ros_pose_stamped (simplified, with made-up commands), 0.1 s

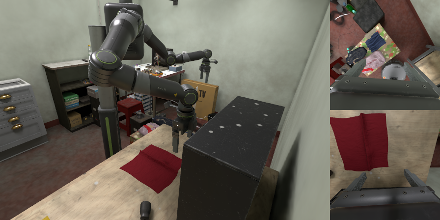R 290 -551 108, 0 1 -100, 66 75 1, 110. L 640 234 146, 0 0 -100, 0 -100 0, 110. Camera 132 -1117 534, 12 89 -44, 99 -12 3
right_pose: {position: {x: 0.2897, y: -0.5507, z: 0.1079}, orientation: {x: -0.354, y: -0.935, z: -0.004, w: 0.001}}
right_gripper: {position: 0.1100}
left_pose: {position: {x: 0.6404, y: 0.2345, z: 0.1458}, orientation: {x: -1.000, y: 0.000, z: 0.001, w: 0.001}}
left_gripper: {position: 0.1100}

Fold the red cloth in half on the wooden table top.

right_pose: {position: {x: 0.2809, y: -0.5509, z: 0.0998}, orientation: {x: -0.360, y: -0.933, z: 0.000, w: -0.001}}
left_pose: {position: {x: 0.6408, y: 0.2342, z: 0.1457}, orientation: {x: -1.000, y: 0.000, z: 0.001, w: 0.001}}
